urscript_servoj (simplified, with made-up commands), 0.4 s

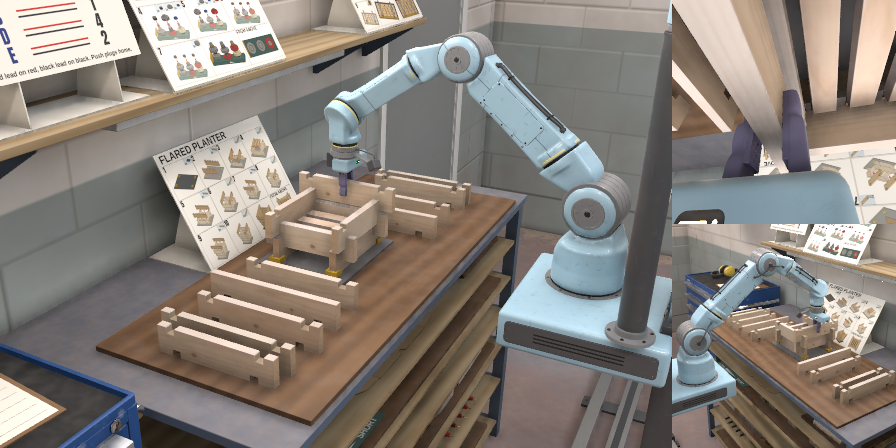R joints 5 44 4 82 -20 64 -17, 655 -23 148, 1 1 -100, 0 100 1, 16. Torso joints 578. Base. Camera -176 1524 795, 45 -81 -39, -88 -48 0
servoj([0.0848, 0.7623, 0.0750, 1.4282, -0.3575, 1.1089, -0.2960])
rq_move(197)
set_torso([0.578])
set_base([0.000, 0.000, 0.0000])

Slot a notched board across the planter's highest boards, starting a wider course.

servoj([0.0820, 0.7666, 0.0731, 1.4252, -0.3611, 1.1132, -0.2965])
rq_move(158)
